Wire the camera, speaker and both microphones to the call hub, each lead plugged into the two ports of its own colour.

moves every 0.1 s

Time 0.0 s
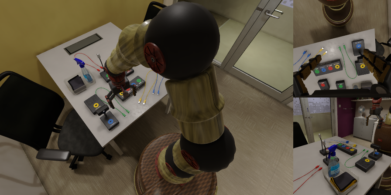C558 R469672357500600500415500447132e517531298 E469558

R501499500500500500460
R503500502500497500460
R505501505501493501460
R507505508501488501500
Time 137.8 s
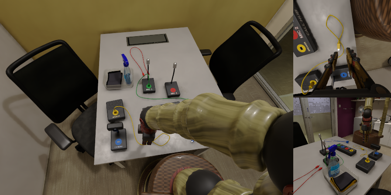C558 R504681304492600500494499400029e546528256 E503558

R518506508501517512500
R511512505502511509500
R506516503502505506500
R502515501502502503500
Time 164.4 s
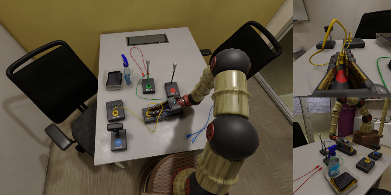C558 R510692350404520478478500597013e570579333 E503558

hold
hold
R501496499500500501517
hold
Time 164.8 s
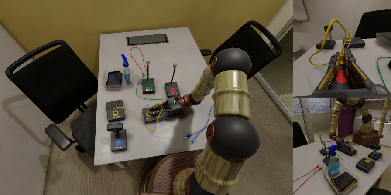C558 R510692349405521478478500598013e570578332 E503558

hold
hold
hold
hold
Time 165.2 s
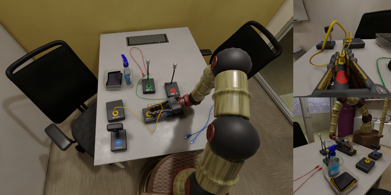C558 R510691349404520478478500598022e570578332 E503558

R501500500
hold
hold
hold
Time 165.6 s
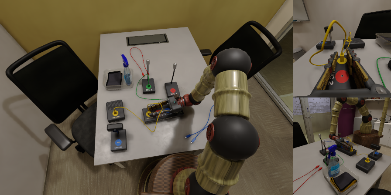C558 R510691349404520478478500597030e570578333 E503558

R508497500
R516495502
R527490505
R535485508
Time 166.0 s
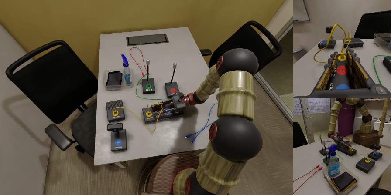C558 R519689351404520478478500598030e575577332 E503558

R542477513
R547471518
R547467524500500499500
R544465528500501498500
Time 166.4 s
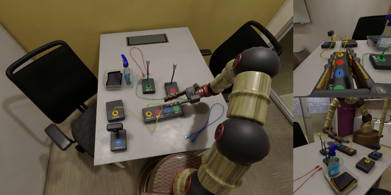C558 R538677360405521479479500598030e584572327 E503558

R539462531498503495500
R535461534497505492500
R530460538496507487500
R525461540494510483500
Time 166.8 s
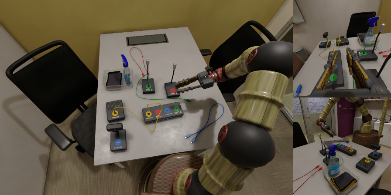C558 R552661376407534485488508599030e586563321 E503558

R518461544493512479500
R512463548493513477500
R505465551493514476500
R498469553492515476500
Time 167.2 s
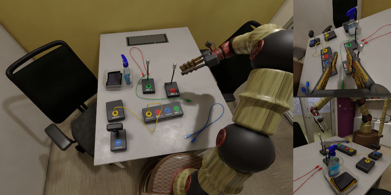C558 R557648394419559495508519598030e579551314 E503558

R490474554492515475500
R483480554492514475500
R476486551493514476500
R471493547493514476500
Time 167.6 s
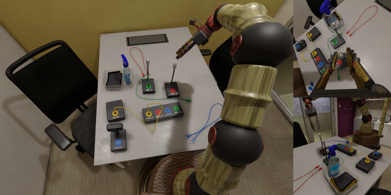C558 R549638419449586501539522589030e568549318 E503558

R467500542494514476500
R464506538494513477500
R462512532494513478500
R462519528493513478500
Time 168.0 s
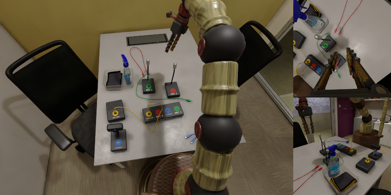C558 R537640433476597499559515579030e553558329 E503558

R461525523494512479500
R461531518494510481500
R461538513495508485500
R461545508497507489500
